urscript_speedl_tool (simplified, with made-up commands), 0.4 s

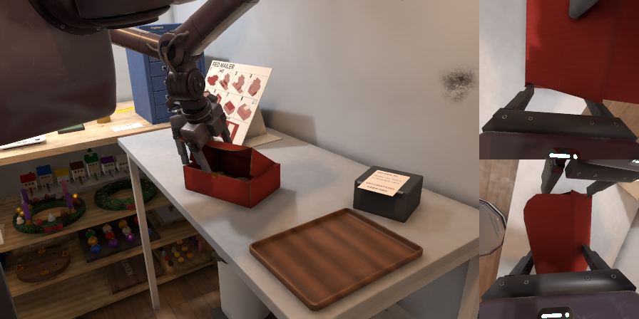R -73 322 872, 24 91 33, 53 -41 74, 90. L -134 359 985, 15 98 -11, -59 0 -81, 99. Base. Camera 441, -2 36 93, 100 5 0

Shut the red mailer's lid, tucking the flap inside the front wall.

right: speedl(in_tool([-0.001, -0.061, -0.024, 0.36, 0.01, 0.01]), a=5)
right: rq_move(0)
left: speedl(in_tool([0.000, 0.001, 0.000, 0.00, 0.00, 0.00]), a=5)
left: rq_move(23)
set_base([0.000, 0.000, 0.000])
